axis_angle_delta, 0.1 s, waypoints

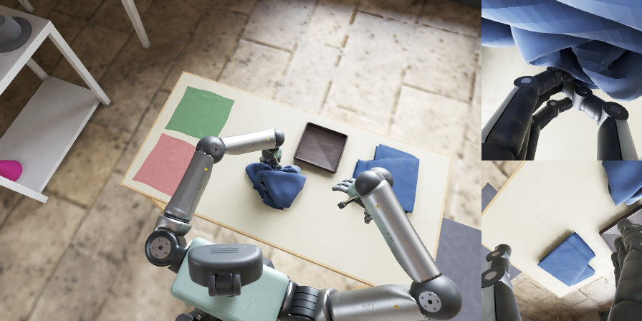R 459 -284 365, 1 0 -100, 58 82 0, 126, tips 0 -75 145, 23 74 147, 0 74 147, -23 74 147. L 634 68 28, 1 0 -100, -60 80 -1, 0, tips 0 11 142, 23 9 141, 0 -5 147, -23 10 141. Base. Camera 67 -65 1443, 34 17 -93, 38 -92 -3

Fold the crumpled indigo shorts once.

right position: -0.1 0.0 0.0; rotation: -0.89 -0.46 -0.05 0.2
left position: 0.4 0.1 1.4; rotation: 0.05 -0.99 0.12 0.1; thumb: 0.0 -1.5 -0.9; index: 0.0 0.1 -0.1; middle: 0.0 1.5 -0.7; ring: 0.0 0.0 0.0
base: 0.0 0.0 0.0
